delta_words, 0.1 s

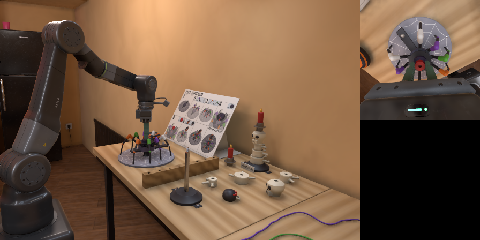R -140 326 1139, 0 100 0, 6 0 -100, 27. Base. Camera 427, 0 22 98, 100 -2 0

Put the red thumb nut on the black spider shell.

R down 1 away 1 cw 28 close 27 B500500500
